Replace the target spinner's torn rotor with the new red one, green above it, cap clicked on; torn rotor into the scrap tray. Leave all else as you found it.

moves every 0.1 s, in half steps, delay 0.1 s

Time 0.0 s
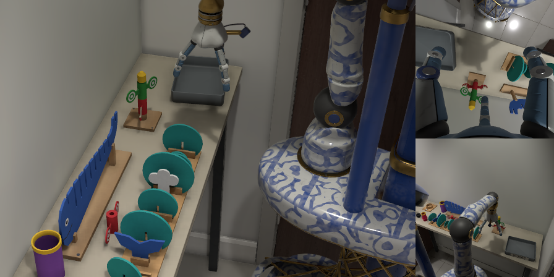C537 R507734636500600500457500410142t500418647i571541647m429541647e586663620

hold
B499503500
B498510500
B496519500
B494528500
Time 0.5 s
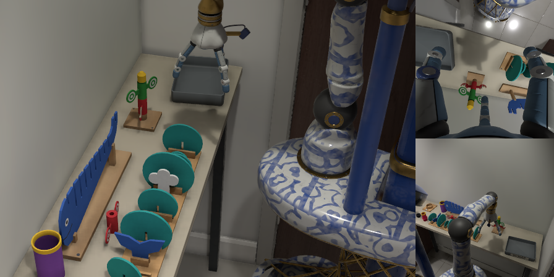C537 R506734632500600500457500410142t500418647i571541647m429541647e585663615

B493534500
B492537500
B492537500
B492534500
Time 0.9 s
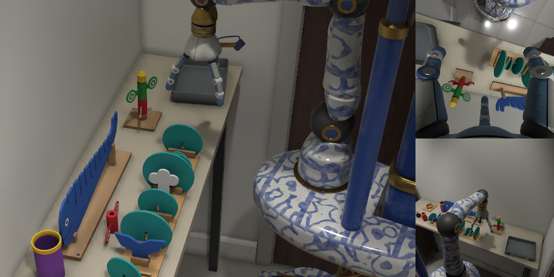C537 R503734616500600500457500410142t500418647i571541647m429541647e581663600

B494529500
B496521500
B497512500
hold
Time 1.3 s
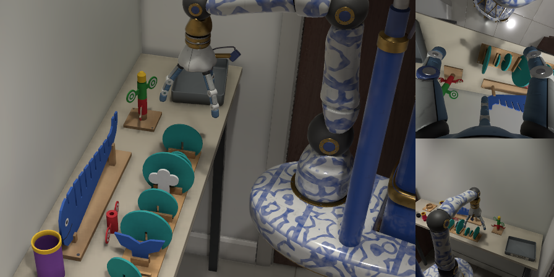C537 R500734606500600500457500410142t500418647i571541647m429541647e579663590

hold
hold
hold
hold
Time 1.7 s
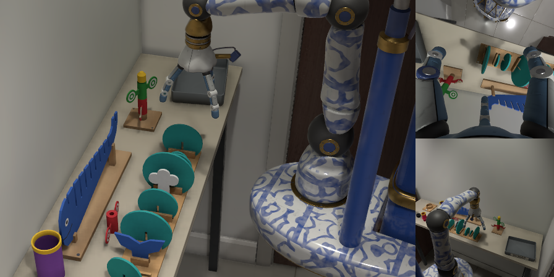C537 R500734606500600500457500410142t500418647i571541647m429541647e579663590

hold
R490498510500498500500t500505500i496498500m504498500
R481498521500494500500t500510500i491495500m509495500
R467498536500492500500t500512500i490494500m510494500
R455496547500490500500t500510500i491495500m509495500
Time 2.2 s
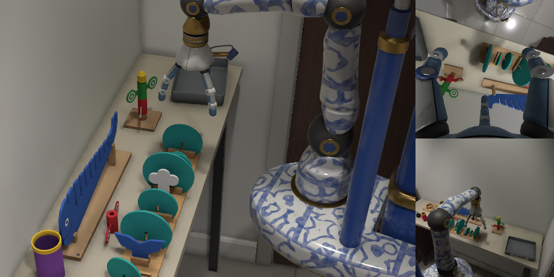C537 R497734610500600500460500408133t500425647i564537647m436537647e574663591

R443496558500486500500t500507500i491495500m509495500
R439496563501484502500t500505500i491495500m509495500
R436496565501484502500t500505500i491495500m509495500
R437494567501484502500t500506500i491495500m509495500
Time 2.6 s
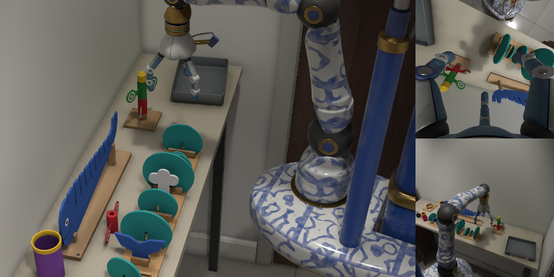C537 R484733622500600499470500405110t500435647i553531647m447531647e558667597

R437496567501484502500t500507500i491495500m509494500
R437496564501484502500t500508500i491494500m509494500
R441496559501486502500t500508500i490494500m510494500
R449496553501488502500t500508500i490494500m510494500
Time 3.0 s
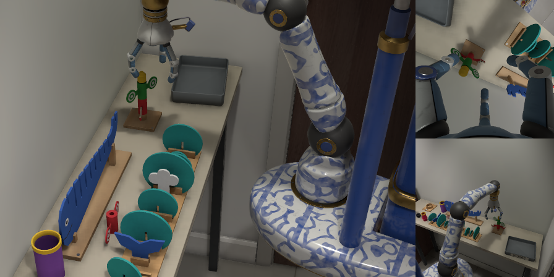C537 R470731637500600499482499402088t500444647i543525647m457524647e542675605

R463496538501490502500t500508500i490494500m511494500
R476498525t500508500i489494500m511494500
R488498511501498502500t500510500i489494500m511494500
R498500504t500512499i490494499m507496499
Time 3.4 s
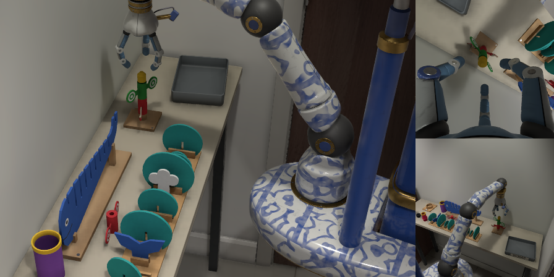C537 R463731644500600500488500401062t500454647i531518647m469518647e535681610

R501500502500500500500t500512499i495497499m506497499
Rt500513500i496498500
Rt500503500i498499500m502499500
Rt500506498i489494496m510494496
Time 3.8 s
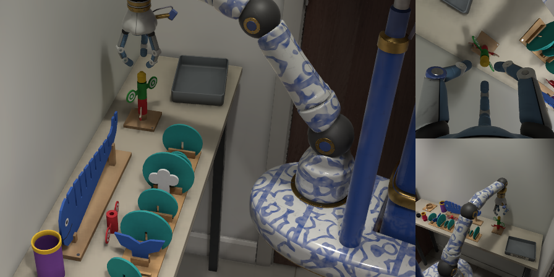C537 R463731645500600500488500401042t500469647i524514647m476514646e535681610

Rt500502500i499500500m501499500
Rt500504499i496498499m503498499
Rt500510497i490494495m510494496
Rt500502501i503502501m497502501
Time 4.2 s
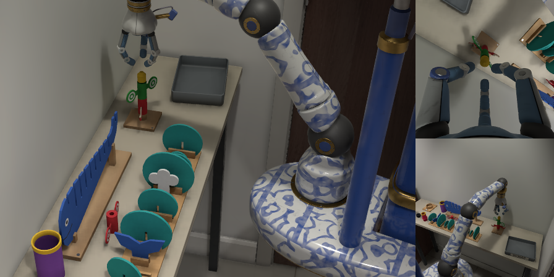C537 R463731645500600500488500401033t500472646i519511645m480511645e535681610

R500502500t500502500i499499500m502499500
R500514500500498500500t500497502i509505503m492505503
R502526499i505503502
R503538500500498500500
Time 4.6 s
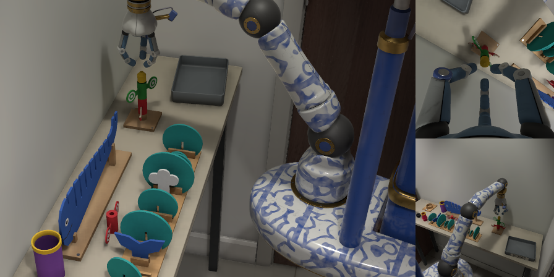C537 R463733645500600500489500401031t500475646i519511645m480511645e536680610

R503544500m498501501
R501538502
R500524500
R502512499
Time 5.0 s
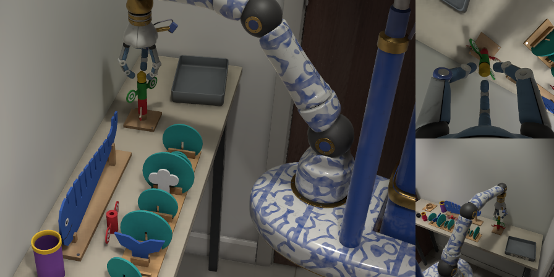C537 R463742645500600500490500401036t500474646i522513647m477513647e536680610

hold
R500498500
hold
hold
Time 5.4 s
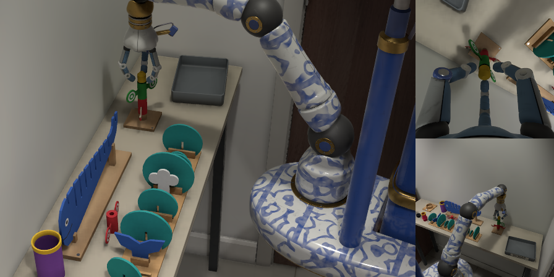C537 R463743645500600500490500401036t500474646i522513647m477513647e536680610

Rt500502500i497498500m503498500
Rt500504500i496497500m505497500
Ri495497500
Rt500504501i495497500m505497500
Rt500504501i495497500m505497500
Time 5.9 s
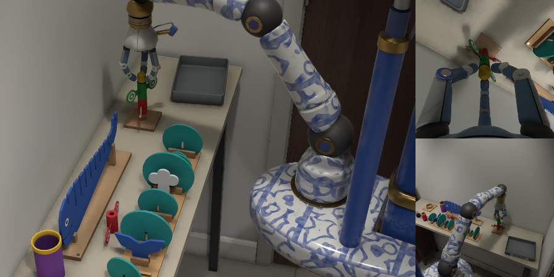C537 R463743645500600500490500401026t500478646i518510647m482511647e536680610

Rt500505500i495497500m505497500
Rt500506500i495497500m505497500
Rt500502499i498499499m502499499
Rt500510495i486492492m514492492
Rt500520489i475486482m526485482
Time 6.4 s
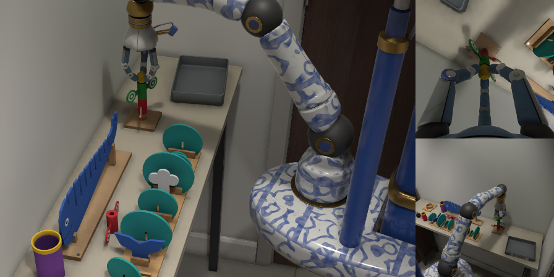C537 R463742645500600500490500401020t500482647i515509648m484509648e536680610

R500498500t500526484i468482474m533481474
R500488500
R500476500i469483476m531482475
R500470500
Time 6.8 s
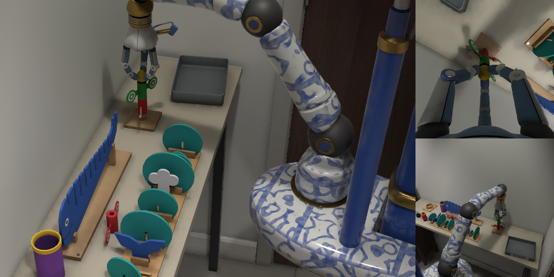C537 R463741645500600500490500401016t500484646i513508646m486509646e536680610

R500470500t500524486
R502468499
R508466494
R529470482
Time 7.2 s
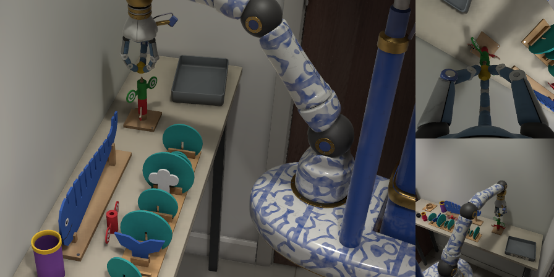C537 R464734644500600500490500401016t500484646i513508646m486509646e537679609

R549478468
R563492458
R570508453
R562532459
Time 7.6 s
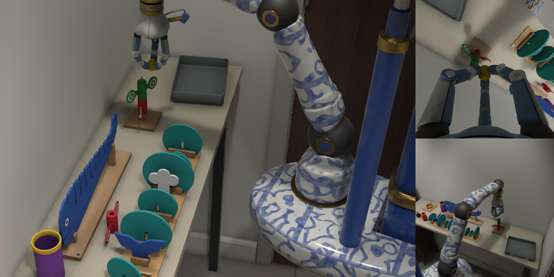C537 R475731637499600500490500401016t500484646i513508646m486509646e551670602

R546556468
R526578482
R513592491
R506598498
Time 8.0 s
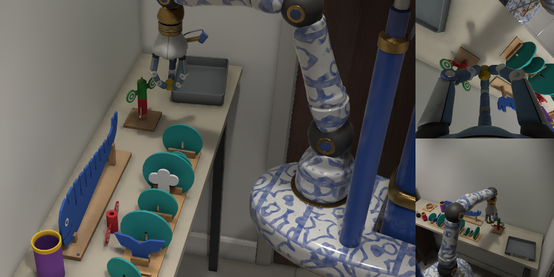C537 R484745631500600500490500401016t500484646i513508646m486509646e556668600

R503596500
R500590500
R500582500
R502562499
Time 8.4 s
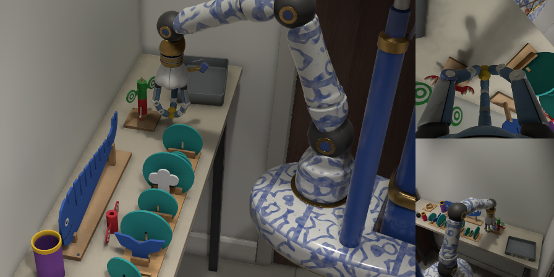C537 R484766631500600500490500401016t500484646i513508646m486509646e551670602

R502544499
R500528500
R500518500e489504495
R500508500
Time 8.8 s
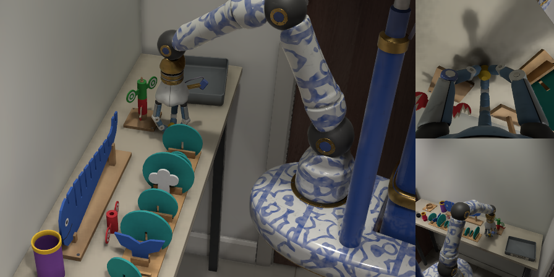C537 R484776631500600500490500401016t500484646i513508646m486509646e548672603

R500502500
hold
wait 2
R500502500
R500506500
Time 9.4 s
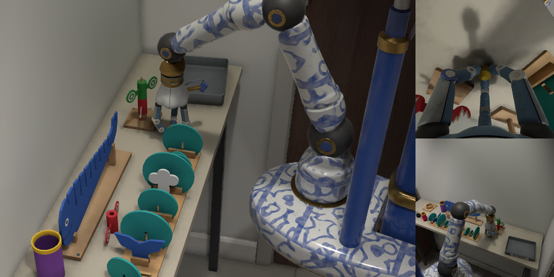C537 R484776631500600500490500401016t500484646i513508646m486509646e547672603

R500506500
R500498500
hold
hold
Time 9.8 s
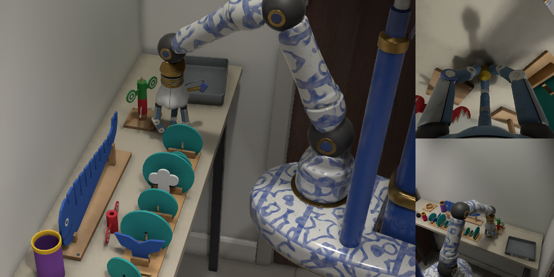C537 R484776631500600500490500401016t500484646i513508646m486509646e547672603

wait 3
Rt500513494i483491490m517490490
Rt500501500i499500500m501500500
Rt500499500i501500500m499500500
Rt500498500i501500500m499500500
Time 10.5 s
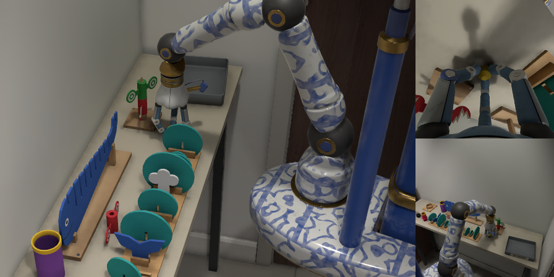C537 R484776631500600500490500401019t500483646i515509647m485510647e547672603

Rt500498499i501500499m499500499
Rt500498499i501501499m499501499
Rt500493500i507504500m494503500
Rm494503500
hold
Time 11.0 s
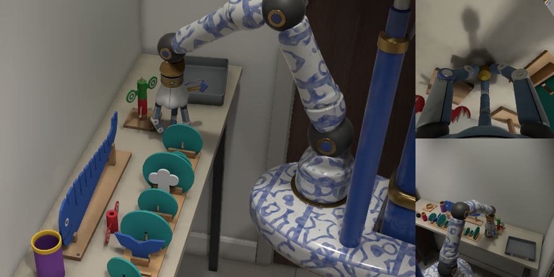C537 R484776631500600500490500401028t500477646i519511646m481511646e547672603

hold
R500490500
R500476500
R500452500
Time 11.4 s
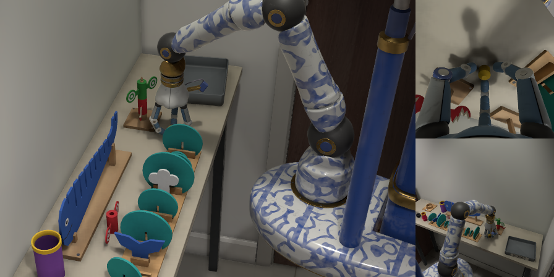C537 R484775631500600500490500401036t500474646i523513647m478513646e548671602

R500428500
R500412500
R498402501
R495398503
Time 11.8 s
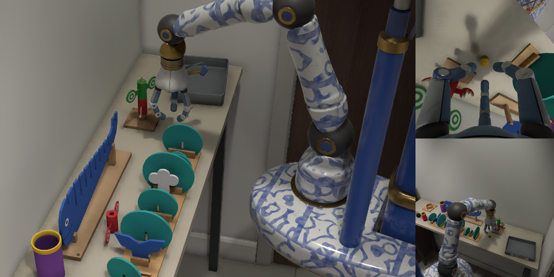C537 R484758631500600500490500401036t500474646i523513647m477513646e555668600

R490396507
R477408516
R459430529
R440460540
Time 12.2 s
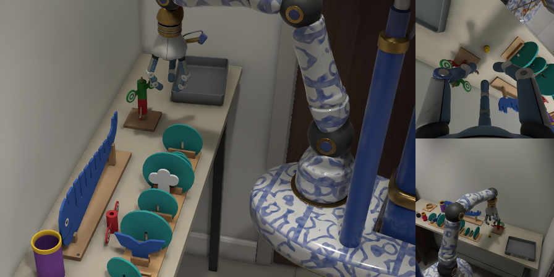C537 R480737633500600500490500401036t500474646i523513647m477513646e553669601

R425488550
R430516550
R448538537
R469550519
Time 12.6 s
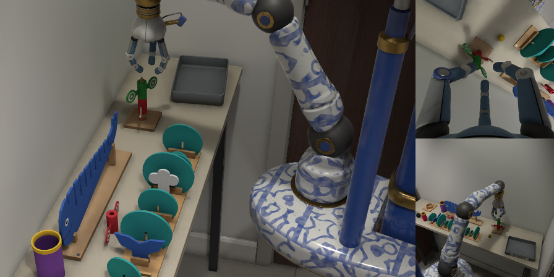C537 R466736643501600499490500401036t500474646i523513647m477513646e538679609

R486556508
R497550502
R500534500
R500520500
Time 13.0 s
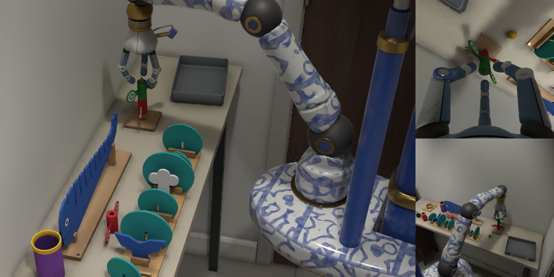C537 R463746645500600500490500401036t500474646i523513647m477513646e536680610

hold
hold
hold
Rt500504500i496498500m503498500
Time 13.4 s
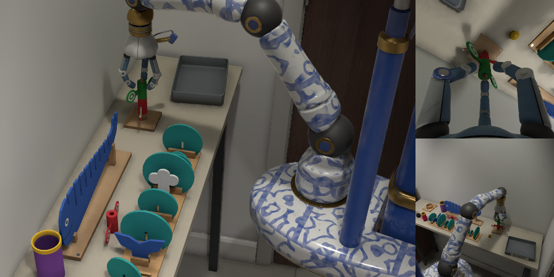C537 R463748645500600500490500401036t500474646i523513647m477513646e536680610

hold
Rt500504500i496498500m503498500
Rt500504500i496498500m503498500
Rt500504500i496498500m503498500
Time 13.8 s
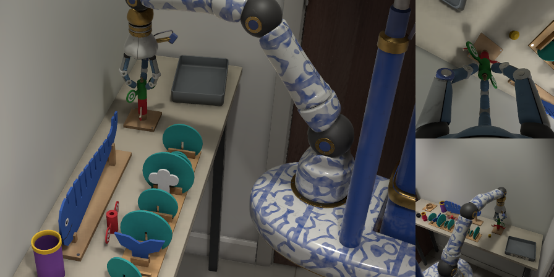C537 R463748645500600500490500401027t500479646i519511647m481511646e536680610

Rt500504500i496498500m503498500
Rt500504500i496497500m504498500
Rt500499500i499499499m500500501
Rt500504498i493496496m506497497
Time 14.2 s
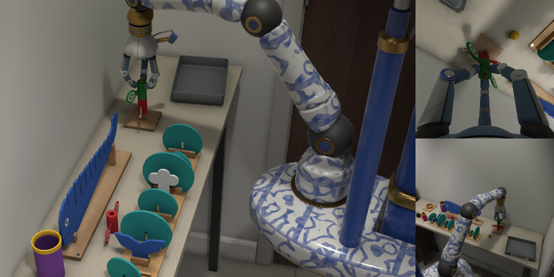C537 R463748645500600500490500401022t500482647i516509647m483510647e536680610

Rt500509496i487493493m512493494
Rt500511495i486492493m514492492
Rt500508497i490494495m510494495
R500492500i490494495m510494495
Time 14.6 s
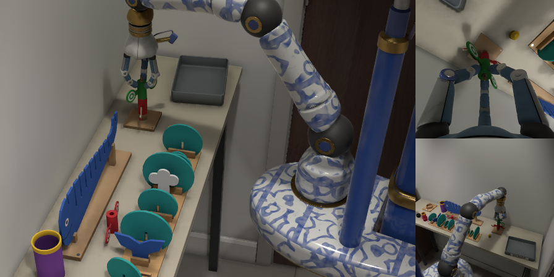C537 R463748645500600500490500401019t500482646i515508646m484509646e536680610

R500476500t500508496
R500458500t500509496i489494495m511494495
R500446500i489494494m511494494
R500438500i488493494
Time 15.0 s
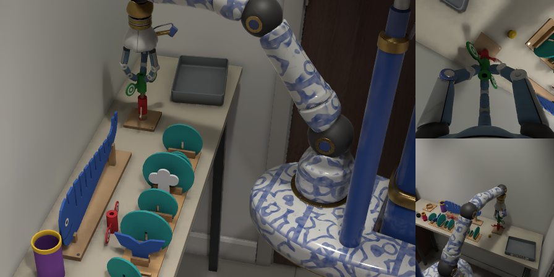C537 R463740645500600500490500401019t500482646i515509646m484509646e536680610

R500436500t500510495i487492493m513492493
R507440503t500512494i485491492m514492492
R520450503
R542462504
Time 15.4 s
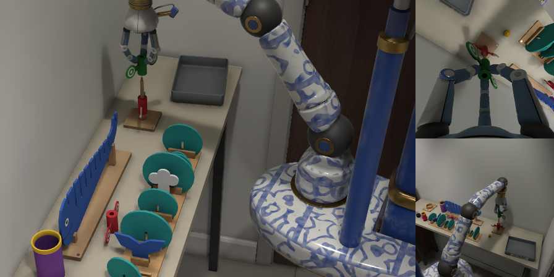C537 R465727645500600500490500401019t500483646i515508646m484509646e537680610

R570474509t500511495
R590486512
R599496511
R596514511
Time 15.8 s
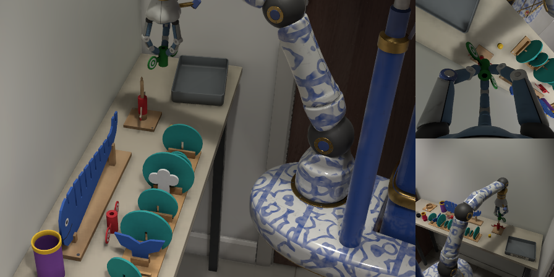C537 R483724647499600500490500401019t500483646i515508646m484509646e553670606

R586536510
R565558508
R542580504
R521592502
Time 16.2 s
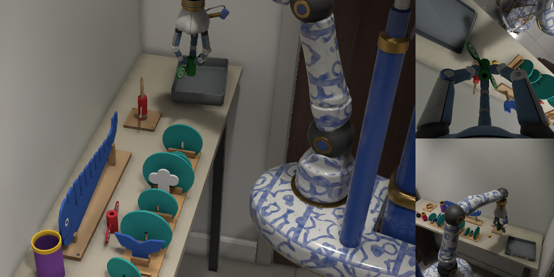C537 R498736649499600500490500401019t500483646i515508646m484509646e563666602

R508598501
R503598500
R500592500
R500576500
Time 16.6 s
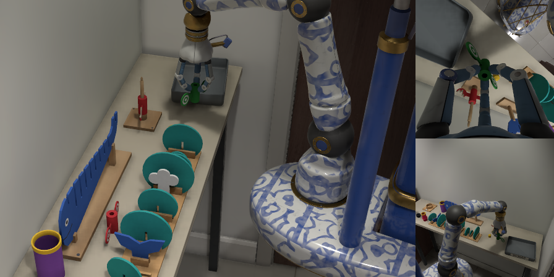C537 R499758649500600500490500401019t500483646i515508646m484509646e560668604

R500554500
R502538499e484506502
R502524499
R499514498
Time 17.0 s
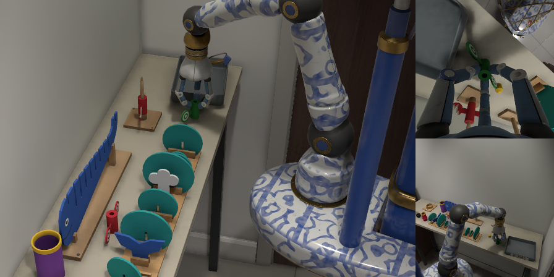C537 R499768649500600500490500401019t500483646i515508646m484509646e557669605

hold
hold
hold
R500502500
R500504500
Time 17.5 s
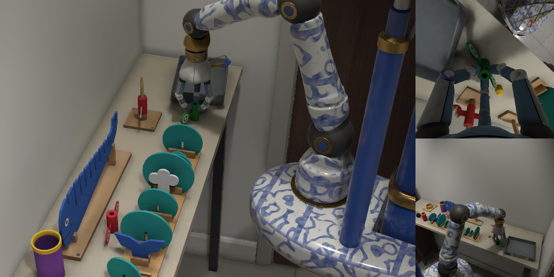C537 R499769649500600500490500401019t500483646i515508646m484509646e556669606

R500500500
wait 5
Ri486492493m513491493
Rt500505498i493496497m506496497
Rt500499500i500499500m500501500
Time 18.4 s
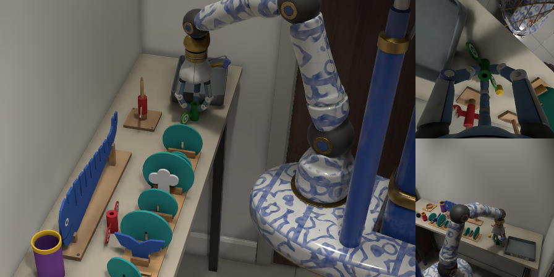C537 R499769649500600500490500401019t500483646i515508646m484509646e556669606

Ri501500500m499501500
Rt500498500i502501500m499501500
Rt500498500m499501500
Rt500497500i503502500m497501500
Rt500495500i505503500m496502500
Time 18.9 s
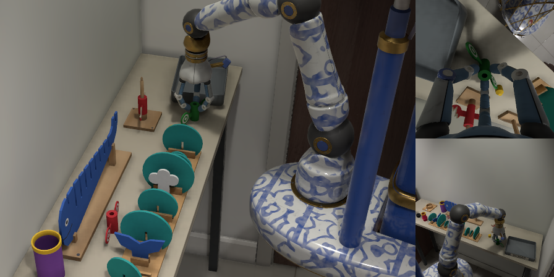C537 R499769649500600500490500401025t500479646i517510646m482511646e556669606

Ri505503500
hold
Rt500498500
R500490500
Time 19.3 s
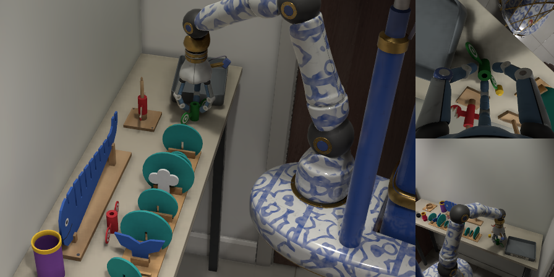C537 R499769649500600500490500401034t500475646i522512646m478512646e556669606

R500474500
R500452500
R500430500
R497414500
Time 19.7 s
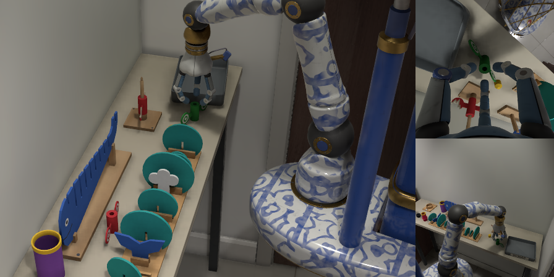C537 R499758649500600500490500401035t500474646i522512646m478512646e560667603

R496406501
R480408499500506500500
R460416496500514500500
R438438492499522498500
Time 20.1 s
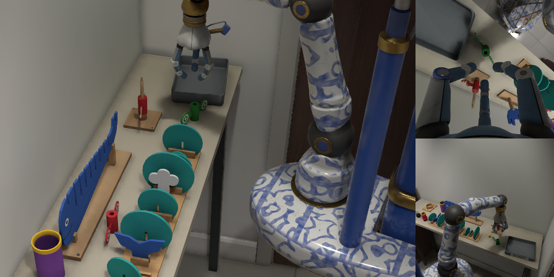C537 R495738649499600500485500401035t500474646i522512646m478512646e561667602

R417462490499530498500
R404484489500534500500
R404500489500534500500
R411516489500532500500
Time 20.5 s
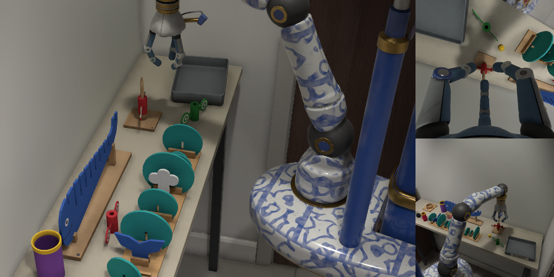C537 R476733646501600500461500408035t500474646i522512646m478512646e546674607

R423528491501528502500
R447542494500520503500
R475554496
R494564499501502502500
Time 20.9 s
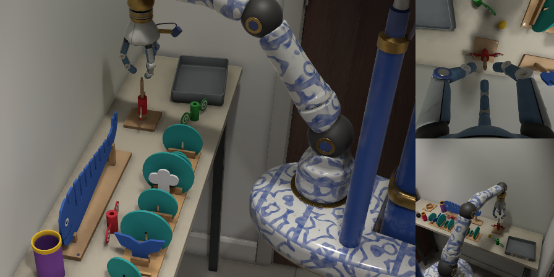C537 R463742645500600500448500415035t500474646i522512646m478512646e536680609

R500570500
R500566500
R503558500
R503544500
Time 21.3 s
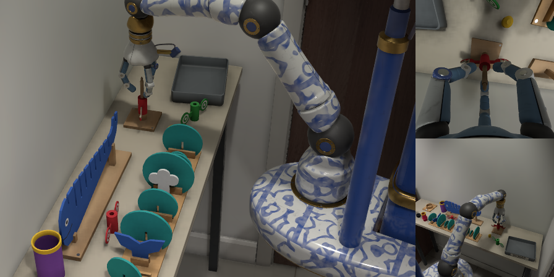C537 R463756645500600500448500415035t500474646i522512646m478512646e535681609

R500530500
R500516500
R500506500
hold
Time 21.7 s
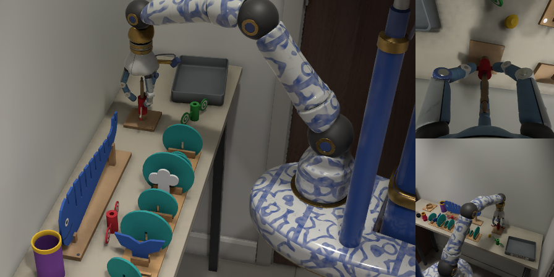C537 R463761645500600500448500415035t500474646i522512646m478512646e534681609

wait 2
Rt500504500i496498500m503498500
hold
Ri496498500
Rt500504500i496498500m503498500
